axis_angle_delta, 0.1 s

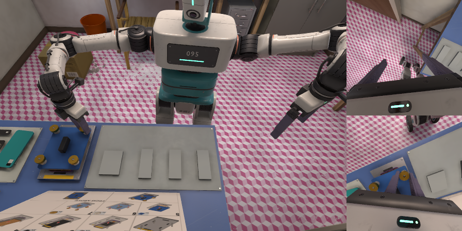R 410 -420 74, 0 0 -100, 44 90 0, 34. L 398 354 217, 0 0 -100, 58 -82 0, 128. Base. Camera 797 -23 743, -60 -4 -80, -10 99 3

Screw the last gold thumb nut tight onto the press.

right position: 0.1 0.1 -0.2; rotation: 0.00 0.00 -1.00 27.0; gripper: 2.8
left position: 0.0 0.0 0.0
